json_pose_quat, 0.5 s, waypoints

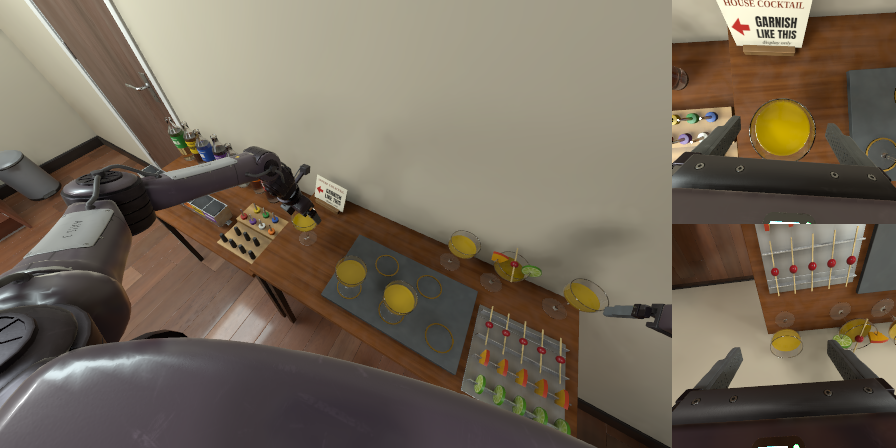R 389 -579 282, 33 -11 -94, 32 95 0, 110. L 607 240 162, 30 -15 -94, -44 -90 0, 110. Base. Camera 126 15 818, 56 14 -81, 23 -97 0
{"right": {"position": [0.389, -0.579, 0.282], "rotation": [0.175, 0.160, 0.971, -0.028], "gripper": 0.110}, "left": {"position": [0.607, 0.240, 0.162], "rotation": [0.037, 0.959, -0.225, 0.166], "gripper": 0.110}, "base": [0.000, 0.000, 0.000]}

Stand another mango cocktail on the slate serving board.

{"right": {"position": [0.390, -0.579, 0.282]}, "left": {"position": [0.607, 0.240, 0.120]}}
